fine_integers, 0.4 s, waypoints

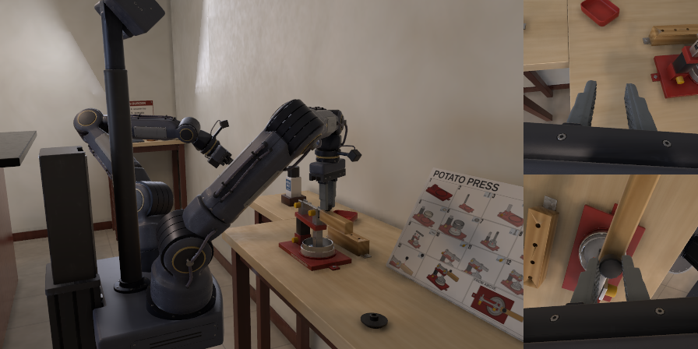R 493 -87 174, 1 0 -100, -91 -42 -1, 24. L 384 267 217, 75 -16 -64, -21 -98 0, 31. Base. Camera -160 -1110 500, 40 90 -20, 91 -41 -2
49260,-8671,17413,-26439,16908,-94,2427,38437,26692,21741,27528,-2843,12871,3143,0,0,0

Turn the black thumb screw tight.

49283,-8668,17345,-16358,26766,-101,24,38416,26710,21750,27522,-2841,12872,3143,-1,-17,0
